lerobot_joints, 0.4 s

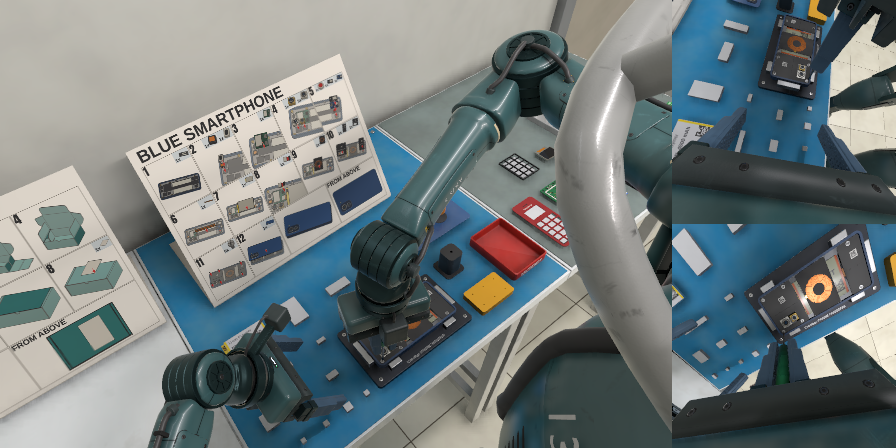R joints 89 30 -108 119 -101 74 -57, 344 -82 889, 0 0 -100, -54 -84 0, 12. L joints 50 33 -69 98 89 -65 -53, 402 8 866, -16 -62 -76, -97 25 0, 100. Torso joints 420. Base. Camera 151 191 1525, 46 -48 -75, -77 -64 -7
{"right_j1.pos": 88.5, "right_j2.pos": 30.3, "right_j3.pos": -108.1, "right_j4.pos": 119.1, "right_j5.pos": -100.5, "right_j6.pos": 74.4, "right_j7.pos": -56.9, "right_grip.pos": 11, "left_j1.pos": 50.3, "left_j2.pos": 33.3, "left_j3.pos": -68.9, "left_j4.pos": 98.0, "left_j5.pos": 88.6, "left_j6.pos": -64.8, "left_j7.pos": -52.9, "left_grip.pos": 91, "t1.pos": 420.1, "forward.pos": 0.0, "left.pos": 0.0, "turn_left.pos": 0.0}

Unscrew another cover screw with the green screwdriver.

{"right_j1.pos": 84.5, "right_j2.pos": 30.8, "right_j3.pos": -104.4, "right_j4.pos": 118.8, "right_j5.pos": -102.9, "right_j6.pos": 77.5, "right_j7.pos": -2.3, "right_grip.pos": 0, "left_j1.pos": 50.0, "left_j2.pos": 33.1, "left_j3.pos": -69.1, "left_j4.pos": 97.6, "left_j5.pos": 88.5, "left_j6.pos": -64.5, "left_j7.pos": -53.3, "left_grip.pos": 91, "t1.pos": 423.5, "forward.pos": 0.1, "left.pos": 0.0, "turn_left.pos": 0.0}
